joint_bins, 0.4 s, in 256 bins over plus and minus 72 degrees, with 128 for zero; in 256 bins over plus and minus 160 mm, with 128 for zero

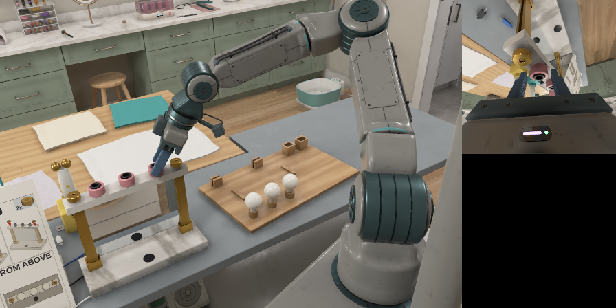R joints 55 56 87 118 -66 42 -169, 560 118 248, 34 39 -86, -75 66 0, 46. Torso joints 602. Camera -158 560 759, 62 -59 -51, -71 -70 -5

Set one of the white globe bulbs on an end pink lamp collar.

138 131 148 125 136 145 123 139 127
